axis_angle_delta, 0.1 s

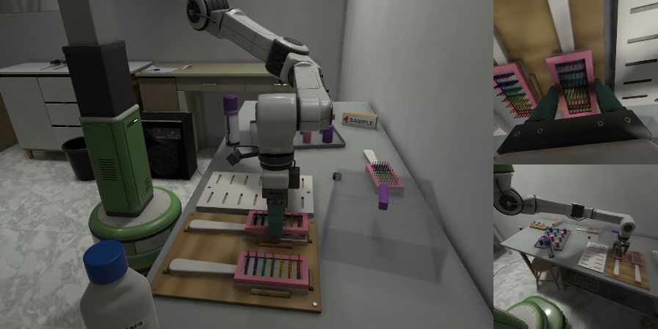R 599 -575 895, 2 -6 -100, -1 100 -6, 67. Base. Camera 638 -1154 1314, -15 88 -45, 99 15 -3

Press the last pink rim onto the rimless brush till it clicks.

position: 0.0 0.0 -0.2; rotation: -0.81 0.59 -0.02 0.8; gripper: 6.1
base: 0.0 0.0 0.0
